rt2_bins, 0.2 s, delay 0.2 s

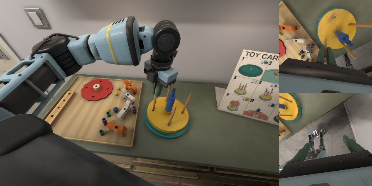R 300 -246 364, 0 0 -100, 0 -100 0, 110. L 493 92 170, -1 1 -100, -49 -87 0, 9. Base. Head 23 46. Camera 175 31 492, 64 27 -72, 39 -92 0

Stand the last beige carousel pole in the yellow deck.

0 128 128 128 128 128 128 0 128 128 124 128 128 128 255 128 128 128 128 128
